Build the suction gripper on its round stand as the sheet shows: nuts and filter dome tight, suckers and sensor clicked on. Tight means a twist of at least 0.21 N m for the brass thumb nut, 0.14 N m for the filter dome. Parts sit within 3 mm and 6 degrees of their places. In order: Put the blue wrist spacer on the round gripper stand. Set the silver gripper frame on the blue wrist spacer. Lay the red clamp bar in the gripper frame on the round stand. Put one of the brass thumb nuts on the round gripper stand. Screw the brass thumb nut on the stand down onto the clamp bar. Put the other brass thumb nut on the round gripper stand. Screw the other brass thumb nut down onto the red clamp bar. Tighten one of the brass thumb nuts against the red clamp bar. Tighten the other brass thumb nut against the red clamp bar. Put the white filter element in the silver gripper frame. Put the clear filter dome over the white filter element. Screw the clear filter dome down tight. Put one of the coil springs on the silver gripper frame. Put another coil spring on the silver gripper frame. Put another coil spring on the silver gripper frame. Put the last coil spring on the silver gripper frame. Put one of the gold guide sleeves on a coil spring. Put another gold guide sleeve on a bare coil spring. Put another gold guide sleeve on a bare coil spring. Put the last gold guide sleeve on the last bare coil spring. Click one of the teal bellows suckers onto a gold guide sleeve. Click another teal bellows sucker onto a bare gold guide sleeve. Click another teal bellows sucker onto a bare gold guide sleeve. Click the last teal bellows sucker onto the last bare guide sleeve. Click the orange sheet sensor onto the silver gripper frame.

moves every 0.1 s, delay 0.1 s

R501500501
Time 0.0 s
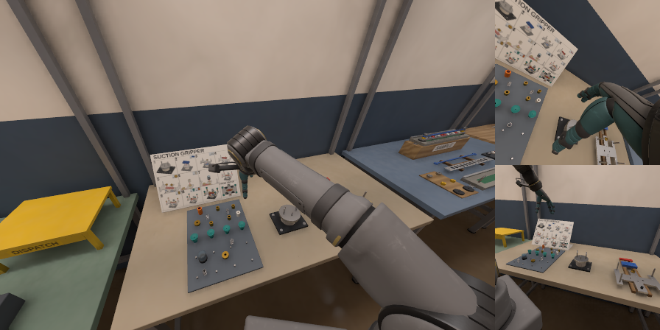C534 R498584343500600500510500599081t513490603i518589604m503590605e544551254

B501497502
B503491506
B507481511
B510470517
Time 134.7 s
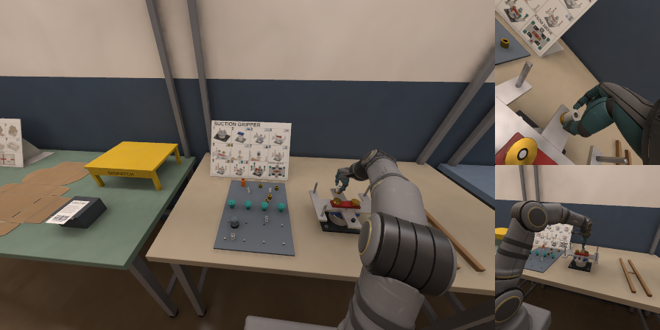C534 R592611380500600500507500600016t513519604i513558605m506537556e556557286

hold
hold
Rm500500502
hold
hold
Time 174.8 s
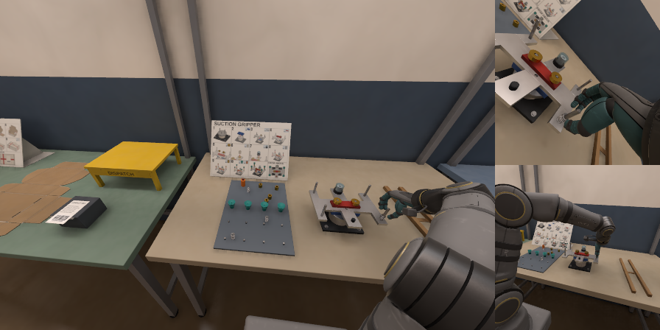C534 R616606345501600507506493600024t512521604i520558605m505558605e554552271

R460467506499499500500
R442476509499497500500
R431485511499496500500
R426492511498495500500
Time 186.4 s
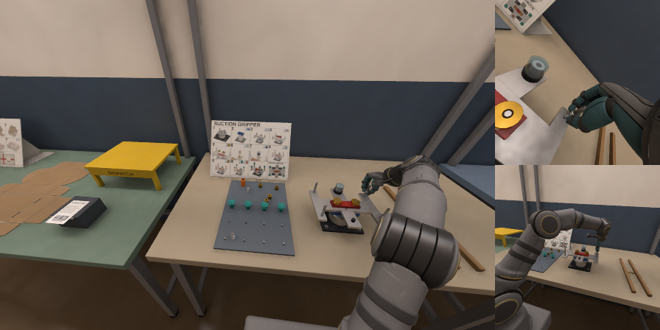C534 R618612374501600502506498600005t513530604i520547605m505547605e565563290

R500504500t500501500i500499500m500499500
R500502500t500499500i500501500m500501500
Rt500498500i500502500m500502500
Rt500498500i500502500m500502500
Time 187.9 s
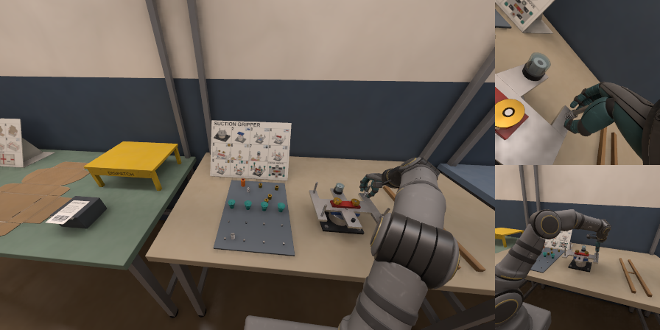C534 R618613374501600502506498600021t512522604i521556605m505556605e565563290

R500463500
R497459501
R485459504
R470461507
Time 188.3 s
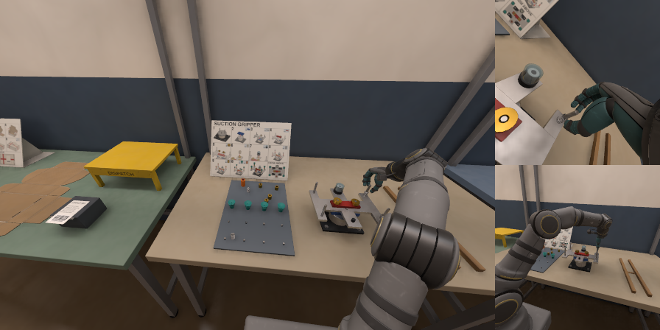C534 R618605374502600502506498600025t512521604i520558605m505558605e565563290

R452470511
R439479514
R431490516
R428497517
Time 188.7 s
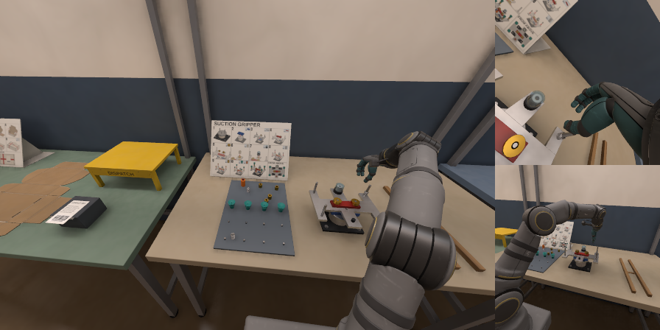C534 R606595377502600502507498600025t512521604i520558605m505558605e560560288

R427502518
R427505518
R426508518
R426510517499500501500
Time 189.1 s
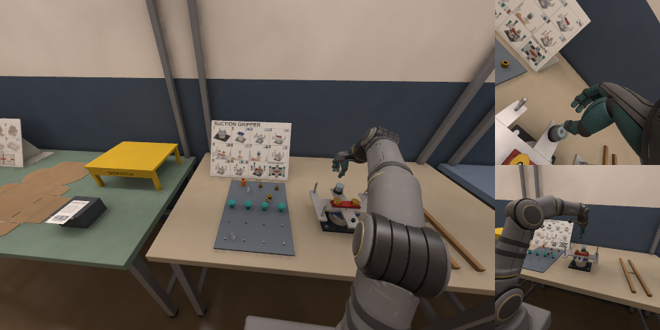C534 R584594382502600502507498600025t512521604i520558605m505558605e551556284

R427512517
R427514517
R428516517
R428517517
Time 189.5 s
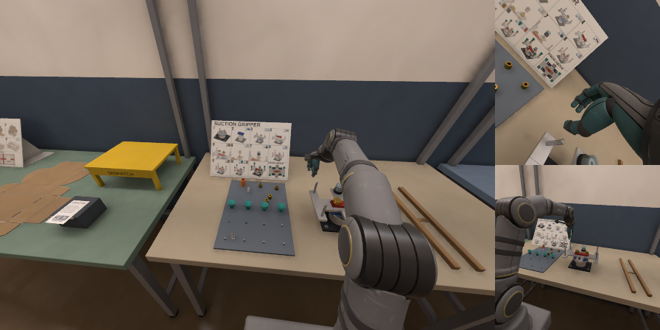C534 R561598387501600501507499600025t512521604i520558605m505558605e545555284

R429519517
R429521517
R429522517
R430524516
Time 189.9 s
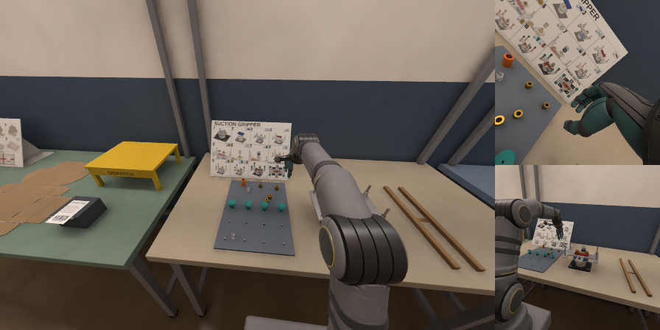C534 R542603391501600501507499600025t512521604i520558605m505558605e539557287

R431527516500501501500
R433531516
R437536515
R443540514500500500500
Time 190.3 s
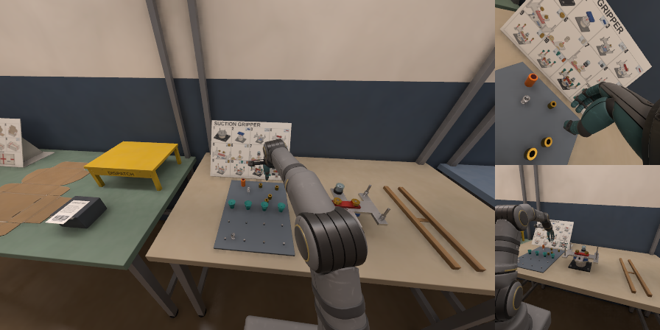C534 R518611397500600500507500600025t512521604i520558605m505558605e532561293

R458541510e475521516
R473538506e481516511
R488527503e488509505
R496515501
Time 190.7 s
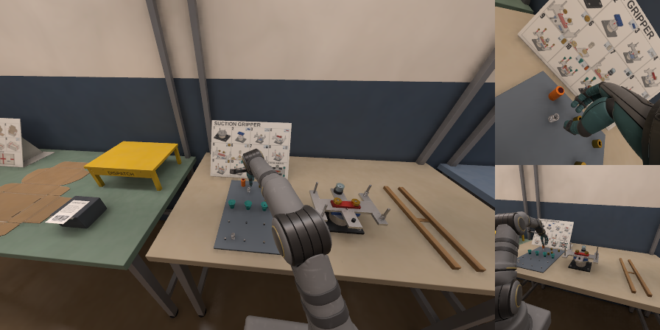C534 R502624400501600500508500600025t512521604i520558605m505558605e524568299

hold
hold
hold
hold
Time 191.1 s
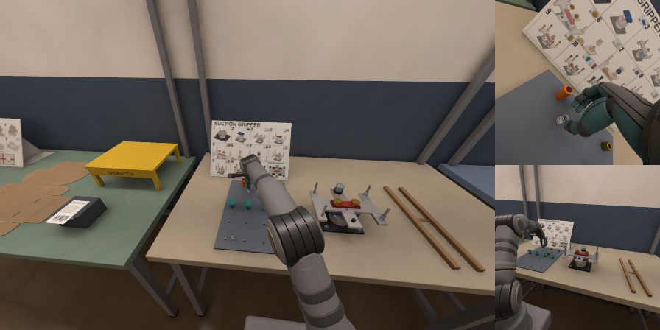C534 R501628400500600500507500600025t512521604i520558605m505558605e522569299

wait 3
R502499500
hold
hold
R500505499
R499511497499499501500t500502500i500498500m500497500
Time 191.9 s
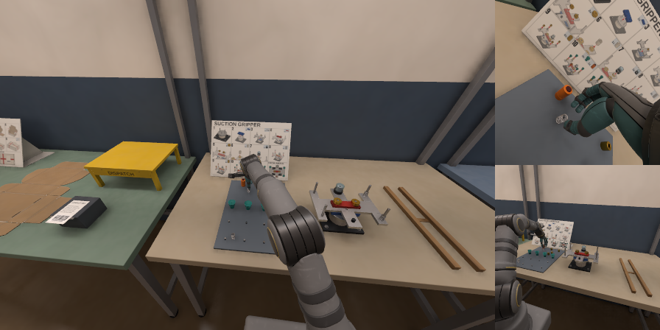C534 R501628400500600500507500600025t512521604i520558605m505558605e522569299

R499517497t500505500i500496500m500495500
R499518498
R500513499i500496500m500495500
Rt500503500i500496500m500495500
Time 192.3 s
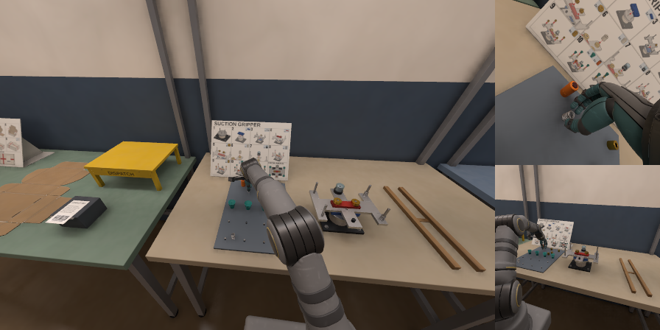C534 R501632400500600500507500600018t512524604i520555605m505554605e522570299

Rt500503500i500496500m500495500
Rt500503500i500496500m500495500
R501500500t500504500i500496500m500495500
Ri500496500m500495500
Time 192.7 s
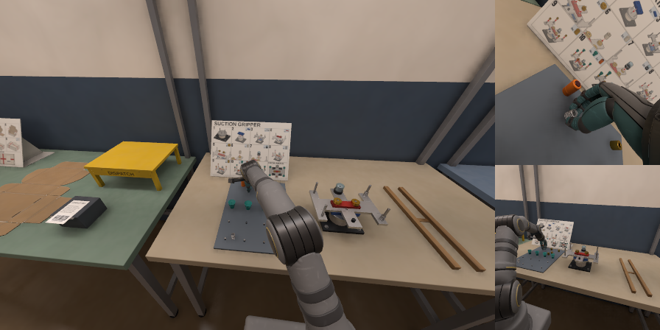C534 R501633400500600500507500600010t513527604i520551605m505549605e522570299

Rt500499500i500499500m500499500
Rt501505498i500498499m500498498
R501498500t501510496i499496498m500497497
R502490499t502514495i499495498m500495497
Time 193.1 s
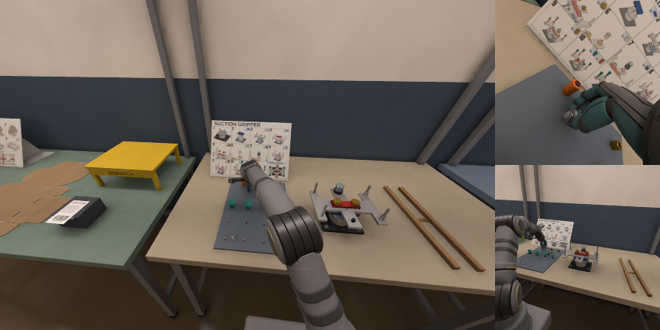C534 R501633400500600500507500600007t513528604i520549605m505546605e522570300

R505479497t501512496i499494498
R516469489i499493497m500497499
R527462480t501509497i498491497
R539459470
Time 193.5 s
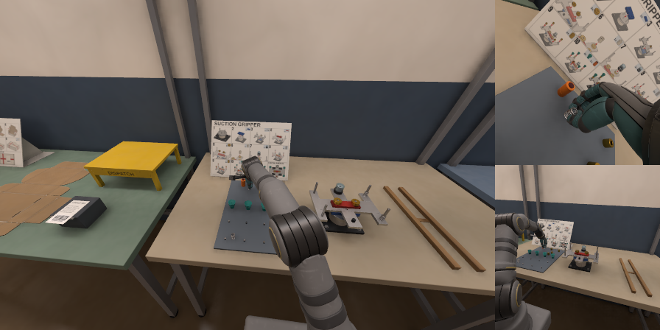C534 R502629399500600500507500600003t513531603i520550605m505544604e523568298

R546459464
R550461461
R552464460
R553466459
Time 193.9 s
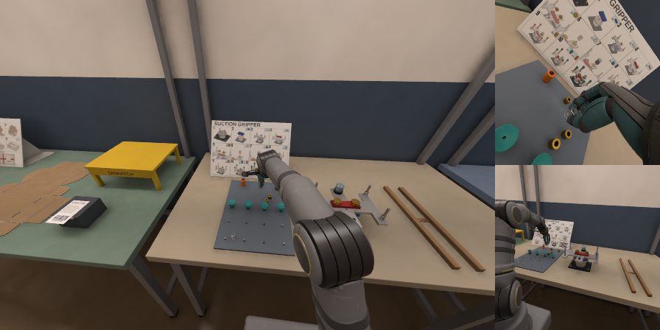C534 R516615388500600500507500600003t512531603i520550605m505543604e531558287

R554467458
R554468458
R555469457
R555471457t502510497m500499500
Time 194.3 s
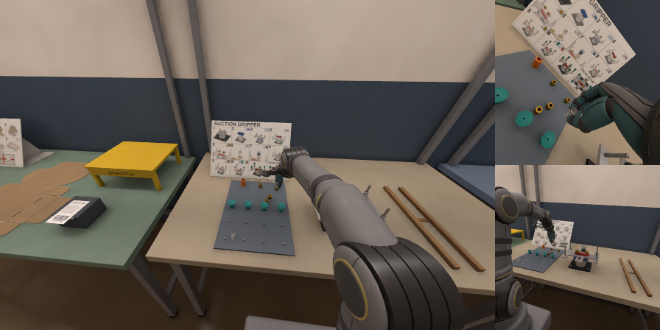C534 R533605375500600500506500600003t512531603i520550605m505543604e539552273

R555472457
R556474457
R556476457
R555481457i499490497
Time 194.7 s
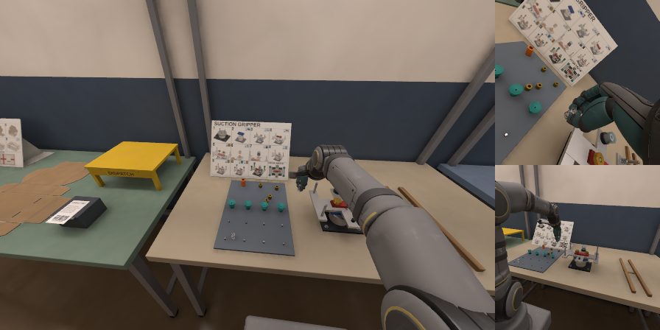C534 R549597362500600500507500600003t513531603i520550605m505544604e546550259

R552488460
R539500470
R525510481
R512513491t502507498i498492497m500500501
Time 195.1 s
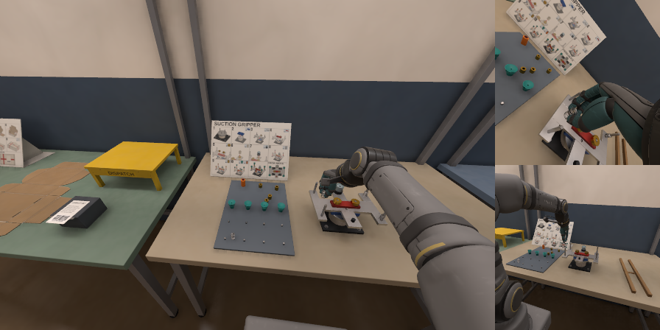C534 R564594351499600500507500600003t512531603i521550606m505544604e549550249

hold
hold
Rm500499499
hold
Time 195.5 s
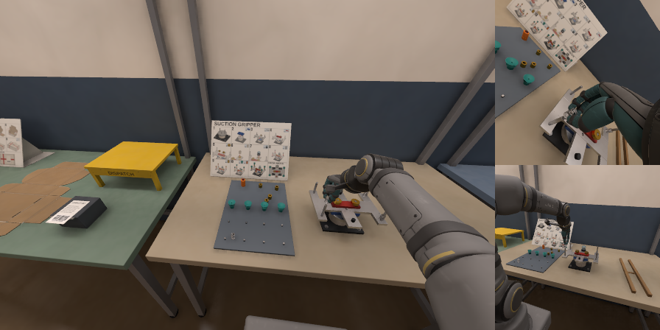C534 R566597349500600500507500600004t512530604i521549605m505544605e550551247

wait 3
R500500501
hold
hold
R501502501501500500500
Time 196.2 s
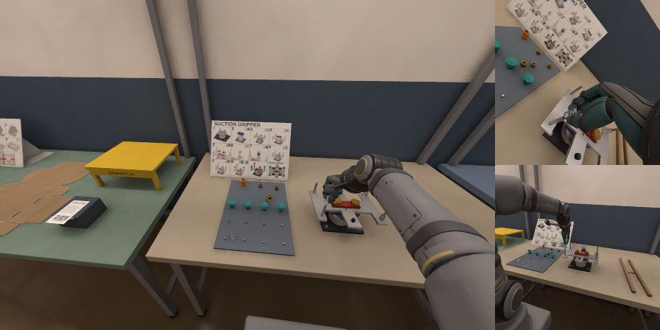C534 R566597349500600500507500600004t512530604i521549605m505544604e550551247

R501504500502500500500t503508498m500500501
R502506499504500500500
R502507499504500501500
R501507499
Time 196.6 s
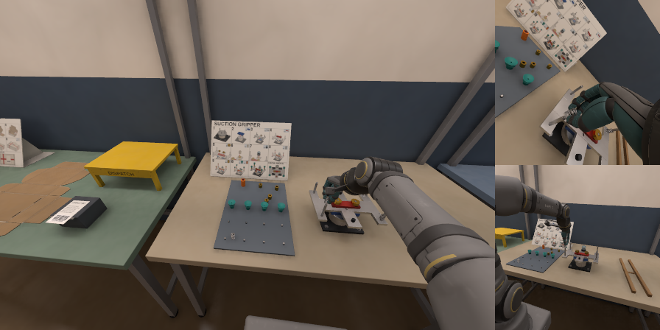C534 R566598349500600501507499600004t513530604i521549605m505544605e550551246

R501507500502500501500
R500508500501500500500
R501508500
R501508500
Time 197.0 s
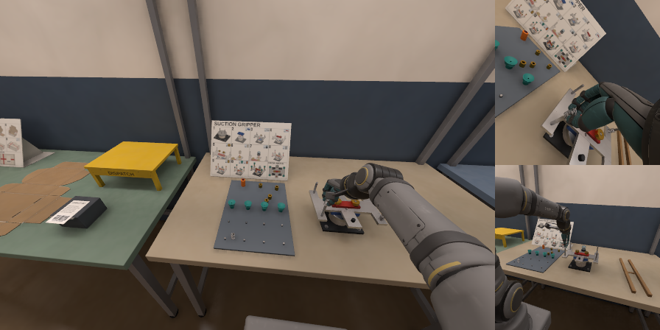C534 R566600349499600504507496600004t513530604i521549605m505544605e550551245

R501508501
R501508501
R500508501
R500508500
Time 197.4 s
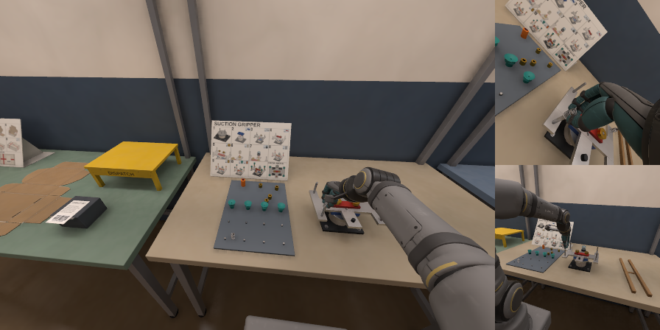C534 R567602349499600504507496600004t513530604i521549605m505544605e550551245

R500508500
R501508501
R501508501
R501508501
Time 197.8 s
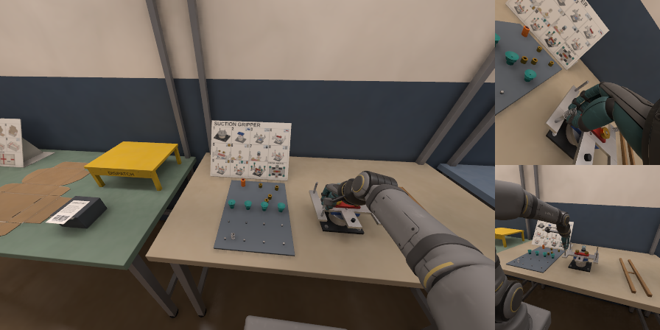C534 R567605349499600504507496600004t513530604i521549605m505544605e550551245

R500508500
R500508500
R500508501
R501508501t504508497
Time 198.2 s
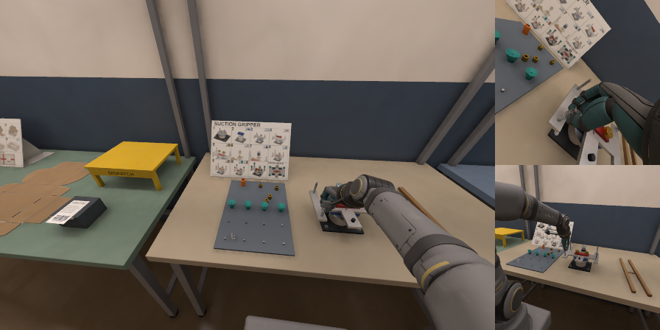C534 R566608349499600504507496600004t513530604i521549605m505544605e550551245

R501508501
R501508500
R500508500
R500508501
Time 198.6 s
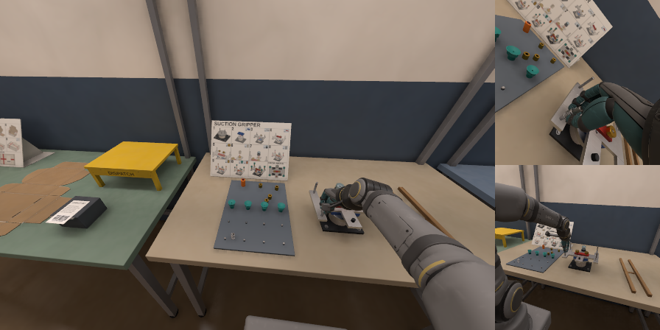C534 R567610349499600504507496600004t514530604i521549605m505544605e550551246

R500508501
R500508501e504501501
R500508501t501506499i498494498
Rt500502500i499498500
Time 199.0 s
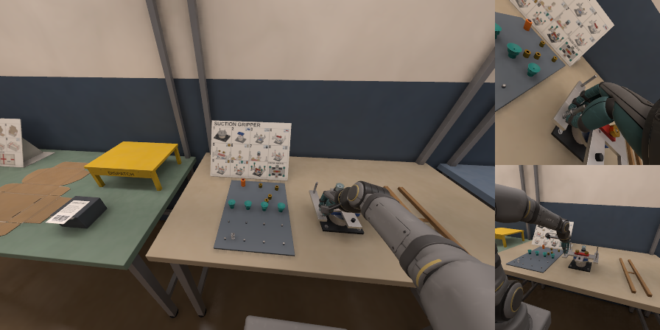C534 R567613349499600504507496600004t514530604i521549605m505544605e550551246

R501503501t500499500i500501500m500501500
Ri500501500m500502500
Rt501498499i500502499m500503500
Rt500498500i500503500m500503500
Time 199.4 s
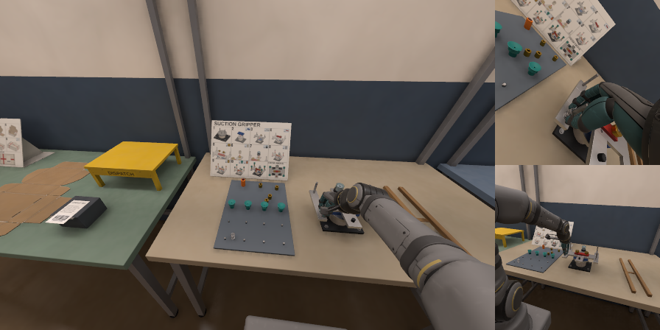C534 R567614349499600504507496600007t514528604i521551606m505545605e551551246

Rt500494500i500506500m500507500
Rt499494500m500511500
R500500500t499496500
Rm500506500
